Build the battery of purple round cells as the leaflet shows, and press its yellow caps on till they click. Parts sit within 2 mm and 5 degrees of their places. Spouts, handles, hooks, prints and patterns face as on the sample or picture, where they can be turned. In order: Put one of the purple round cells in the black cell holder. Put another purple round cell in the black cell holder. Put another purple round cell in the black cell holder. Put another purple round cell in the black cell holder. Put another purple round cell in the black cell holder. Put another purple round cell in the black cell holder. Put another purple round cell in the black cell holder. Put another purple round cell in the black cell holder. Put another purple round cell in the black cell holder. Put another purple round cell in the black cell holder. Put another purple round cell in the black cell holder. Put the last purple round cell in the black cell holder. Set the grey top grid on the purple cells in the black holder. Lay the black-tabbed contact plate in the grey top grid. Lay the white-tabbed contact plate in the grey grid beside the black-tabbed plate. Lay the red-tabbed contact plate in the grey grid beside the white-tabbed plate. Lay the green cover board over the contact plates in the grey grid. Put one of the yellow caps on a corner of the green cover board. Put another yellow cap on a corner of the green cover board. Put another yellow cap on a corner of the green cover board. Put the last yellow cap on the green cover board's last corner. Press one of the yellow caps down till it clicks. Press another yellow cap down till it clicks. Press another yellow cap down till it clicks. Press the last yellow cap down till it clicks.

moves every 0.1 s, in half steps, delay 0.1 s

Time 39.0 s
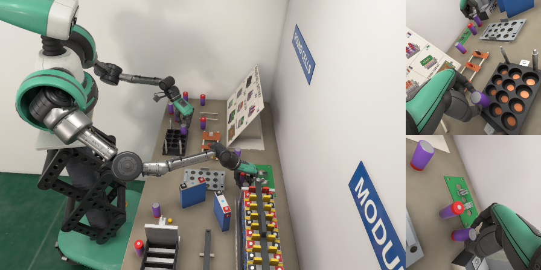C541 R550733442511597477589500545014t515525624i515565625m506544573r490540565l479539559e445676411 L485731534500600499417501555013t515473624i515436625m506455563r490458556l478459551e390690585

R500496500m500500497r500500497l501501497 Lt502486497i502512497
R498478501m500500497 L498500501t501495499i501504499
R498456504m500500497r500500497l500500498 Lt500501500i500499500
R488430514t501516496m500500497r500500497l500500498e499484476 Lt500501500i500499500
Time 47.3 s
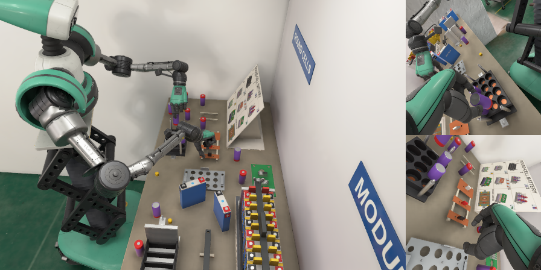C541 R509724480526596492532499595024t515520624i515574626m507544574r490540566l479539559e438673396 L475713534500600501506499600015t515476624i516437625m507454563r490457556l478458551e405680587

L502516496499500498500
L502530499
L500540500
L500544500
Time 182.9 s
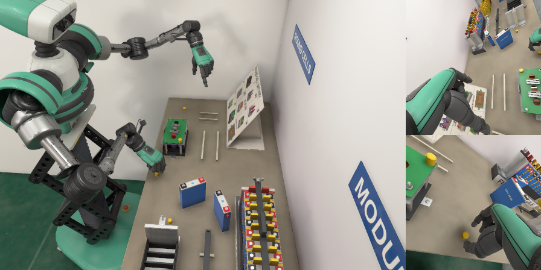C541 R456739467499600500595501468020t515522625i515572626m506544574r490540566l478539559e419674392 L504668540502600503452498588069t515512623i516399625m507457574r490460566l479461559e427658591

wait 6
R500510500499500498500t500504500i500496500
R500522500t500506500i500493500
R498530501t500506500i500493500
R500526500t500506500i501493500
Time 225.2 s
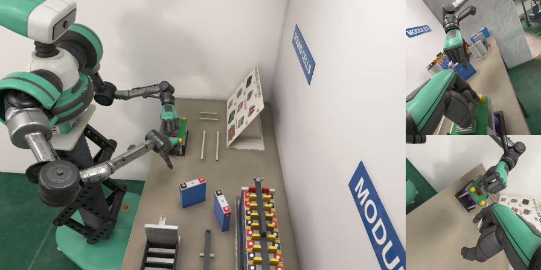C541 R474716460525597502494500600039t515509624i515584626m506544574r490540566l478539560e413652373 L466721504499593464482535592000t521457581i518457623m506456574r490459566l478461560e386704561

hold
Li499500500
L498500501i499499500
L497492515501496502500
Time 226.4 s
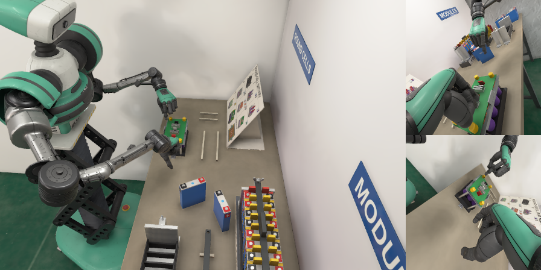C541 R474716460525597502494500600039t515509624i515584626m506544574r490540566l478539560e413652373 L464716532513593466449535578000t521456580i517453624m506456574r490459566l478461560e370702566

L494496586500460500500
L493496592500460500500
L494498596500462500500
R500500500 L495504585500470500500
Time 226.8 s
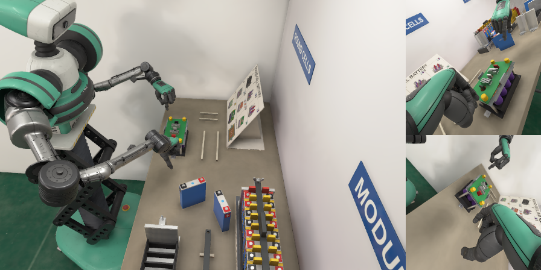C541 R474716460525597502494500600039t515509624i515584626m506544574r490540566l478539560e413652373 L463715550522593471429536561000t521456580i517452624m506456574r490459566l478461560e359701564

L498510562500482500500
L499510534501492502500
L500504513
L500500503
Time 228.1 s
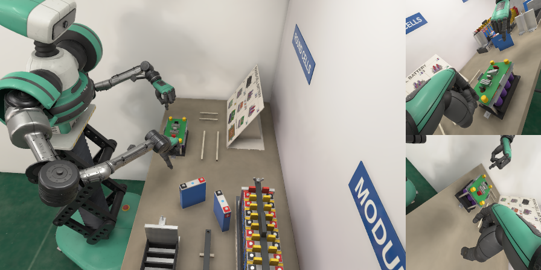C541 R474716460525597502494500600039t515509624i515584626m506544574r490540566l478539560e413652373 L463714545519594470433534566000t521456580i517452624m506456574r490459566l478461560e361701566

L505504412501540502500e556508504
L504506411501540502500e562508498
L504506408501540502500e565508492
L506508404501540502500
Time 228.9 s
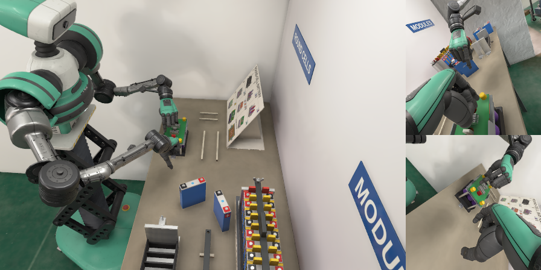C541 R474716460525597502494500600039t515509624i515584626m506544574r490540566l478539560e413652373 L465717507499595468477531592000t521456580i517452624m506456574r490459566l478461560e386703564

L500504487
hold
L500500500
L500500500
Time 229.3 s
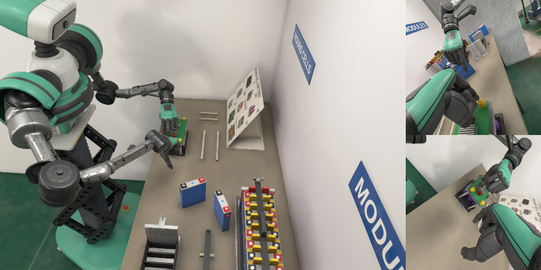C541 R474716460525597502494500600039t515509624i515584626m506544574r490540566l478539560e413652373 L465719502498595468480531593000t521456580i517452624m506456574r490459566l478461560e388703562

hold
L500500500
L501506502497500500500
L501512502
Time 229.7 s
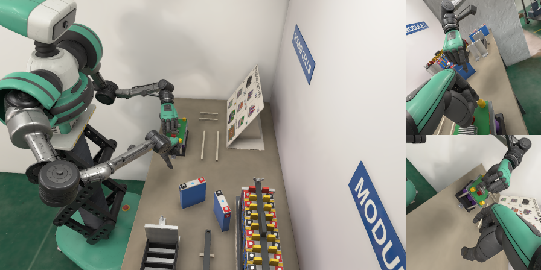C541 R474716460525597502494500600039t515509624i515584626m506544574r490540566l478539560e413652373 L465719502498595468480531593000t521456580i517452624m506456574r490459566l478461560e388703562

L501512502
L501510502
L501512502
L500514503
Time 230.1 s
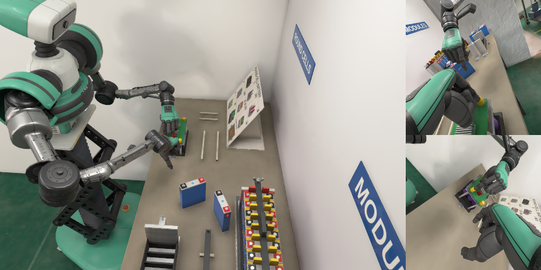C541 R474716460525597502494500600039t515509624i515584626m506544574r490540566l478539560e413652373 L465721503498594467481532593000t521456580i517452625m506456574r490459566l478461560e387703562

L500518503i500501500
L498520504
hold
L500518503
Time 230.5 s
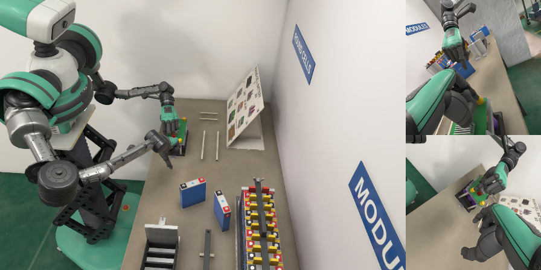C541 R474716460525597502494500600039t515509624i515584626m506544574r490540566l478539560e413652373 L465722503499594466481533592000t521456580i517451625m506456574r490459566l478461560e387703562

hold
hold
L498522504
L496526505i501503499
L496530508
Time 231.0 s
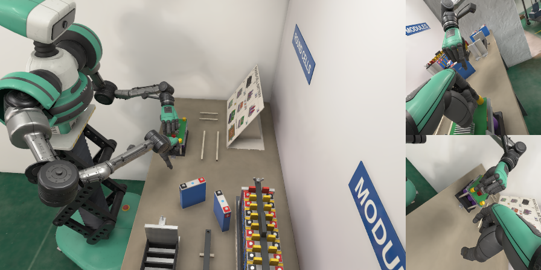C541 R474716460525597502494500600039t515509624i515584626m506544574r490540566l478539560e413652373 L465722503499594466481534592000t521456580i517450625m506456574r490459566l478461560e387703562

L496532508
L495532506i500504499
hold
Li501506498
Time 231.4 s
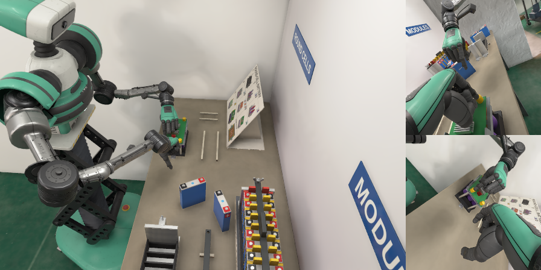C541 R474716460525597502494500600039t515509624i515584626m506544574r490540566l478539560e413652373 L465722504500594465481534592000t521456580i517448626m506456574r490459566l478461560e386703563

Li501509497
hold
L498534504i502512496
L496536505i502513496
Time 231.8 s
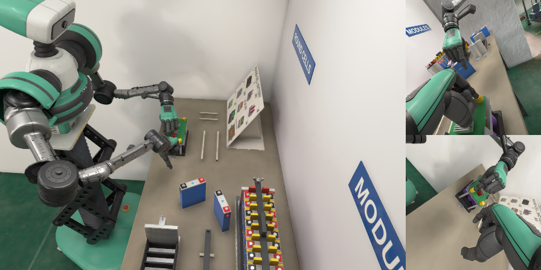C541 R474716460525597502494500600039t515509624i515584626m506544574r490540566l478539560e413652373 L465722504500593464481535592000t521456580i516446626m506456574r490459566l478461560e386703563

L496536508i502514495
L496536508i502513496
L496536508i503515495
L503502500500500500500i503516494
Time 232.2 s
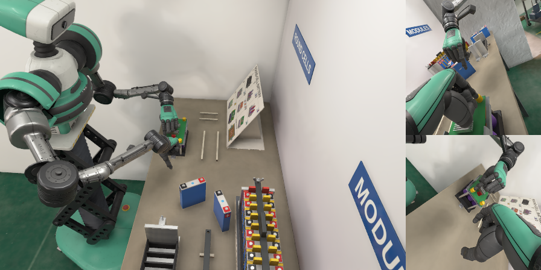C541 R474716460525597502494500600039t515509624i515584626m506544574r490540566l478539560e413652373 L465722504500593464481535592000t521456580i516446626m506456574r490459566l478461560e385703563

Li503517494
Li502516493
L500506503i501509496
Li501507496
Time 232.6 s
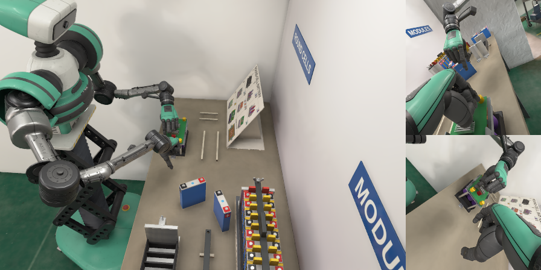C541 R474716460525597502494500600039t515509624i515584626m506544574r490540566l478539560e413652373 L465722504500593463481536591000t521456580i519457623m506456574r490459566l478461560e385703563

L499504508i501507496
L498490524500494500500i500502499
L498478547500486500500i499493504
L494476573500476500500i498491504
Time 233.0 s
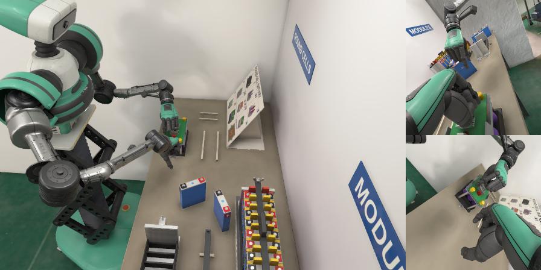C541 R474716460525597502494500600039t515509624i515584626m506544574r490540566l478539560e413652373 L465721507501593464478536591000t521456580i520462620m506456574r490459566l478461560e384703564

L493482592500466500500
L493486595500462500500i499496502
L493492592500460500500i499497501e435494505
L494494586500460500500e439494494
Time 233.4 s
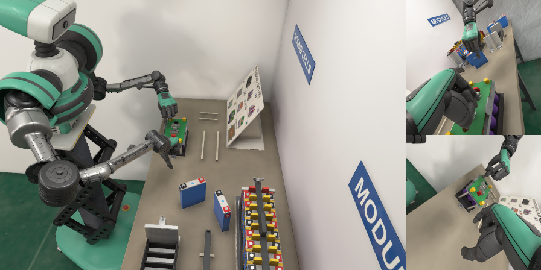C541 R474716460525597502494500600039t515509624i515584626m506544574r490540566l478539560e413652373 L464717525510593465458536583000t521456580i518452624m506456574r490459566l478461560e374701569

L495496585500460500500e444494490
L495494585500460500500e449492489
L493496589500460500500i500498501e453494488
L494498593500460500500e460494488
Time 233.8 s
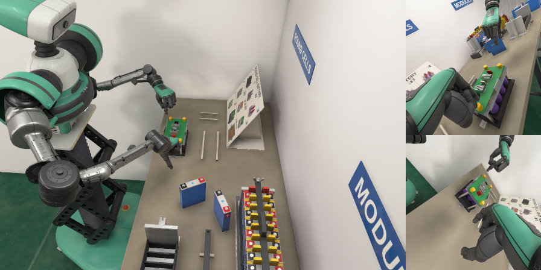C541 R474716460525597502494500600039t515509624i515584626m506544574r490540566l478539560e413652373 L463716543519593469436536568000t521456580i518454624m506456574r490459566l478461560e362700567

L494500593501464502500e470494491
L496506576501474502500
L498510552500486500500
L500508526500494500500
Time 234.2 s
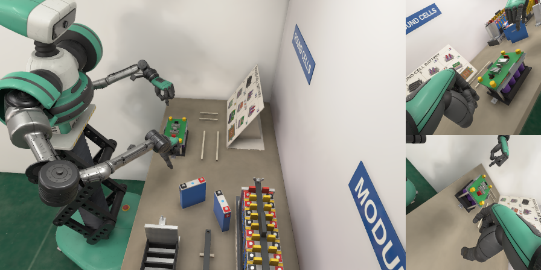C541 R474716460525597502494500600039t515509624i515584626m506544574r490540566l478539560e413652373 L462716560525593474423536552000t521456580i518452624m506456574r490459566l478461560e355699565

hold
L500500500
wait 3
Lt500499504i499495502
Lt499503520i498479504
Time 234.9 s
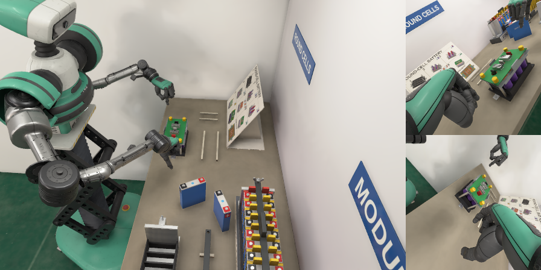C541 R474716460525597502494500600039t515509624i515584626m506544574r490540566l478539560e413652373 L462717562526593474422536551000t521456580i518452625m506456574r490459566l478461560e355699565

Lt496522540i497463504
Lt495546539i498454500
Lt496549522i500460495l501500500
Lt498535504i500475495
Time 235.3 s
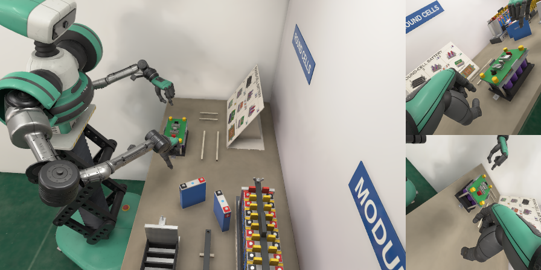C541 R474716460525597502494500600039t515509624i515584626m506544574r490540566l478539560e413652373 L462717562526593474422536551022t517475620i515419629m506456574r490459566l478461560e355699565

Lt499517498
Lt499507498
hold
hold
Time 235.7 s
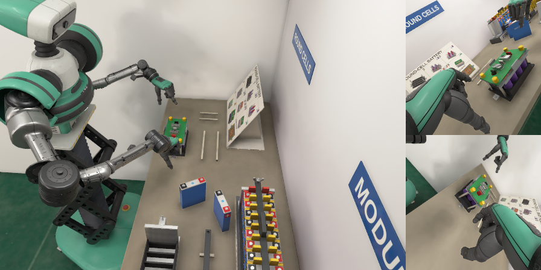C541 R474716460525597502494500600039t515509624i515584626m506544574r490540566l478539560e413652373 L462717562526593474422536551070t515511623i515395624m506456574r490459566l479461560e355699565

hold
hold
hold
hold
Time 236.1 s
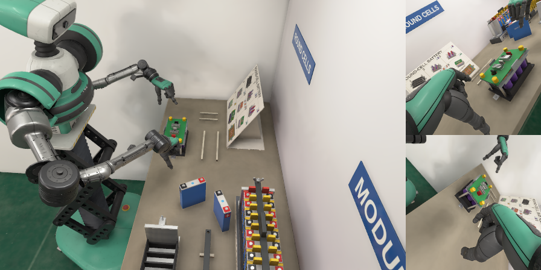C541 R474716460525597502494500600039t515509624i515584626m506544574r490540566l478539560e413652373 L462717562526593474422536551072t515512623i515395624m506456574r490459566l479461560e355699565

hold
hold
hold
hold
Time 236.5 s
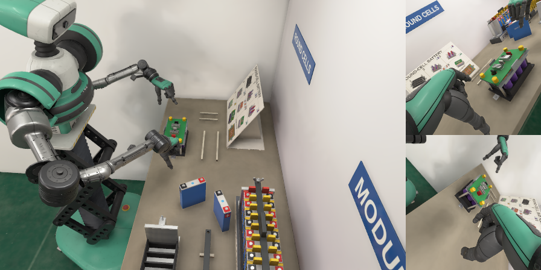C541 R474716460525597502494500600039t515509624i515584626m506544574r490540566l478539560e413652373 L462717562526593474422536551072t515512623i515395624m506456574r490459566l479461560e355699565

done
